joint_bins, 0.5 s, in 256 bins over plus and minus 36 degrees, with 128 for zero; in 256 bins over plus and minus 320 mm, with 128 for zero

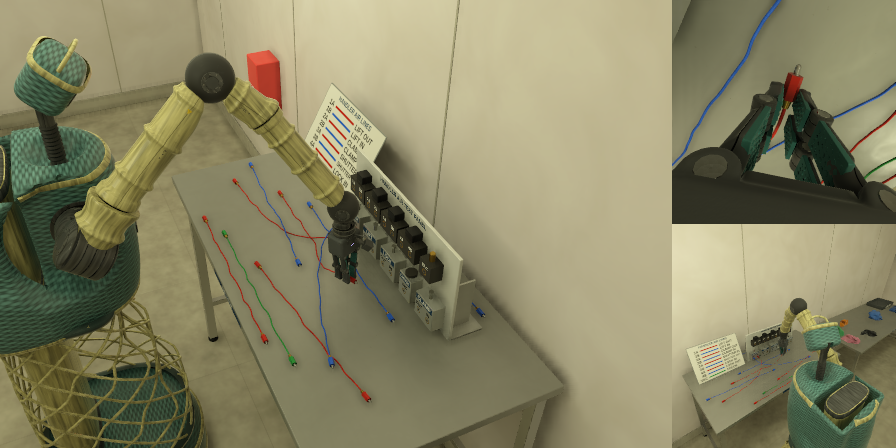R joints 139 -7 -14 107 21 -34 41, 727 -302 78, 2 -4 -100, -90 -43 0, 13. Torso joints 608. Base. Camera 179 -1624 1368, 29 73 -61, 93 -37 0

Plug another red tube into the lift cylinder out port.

143 136 155 139 85 142 58 0 128 128 128 128
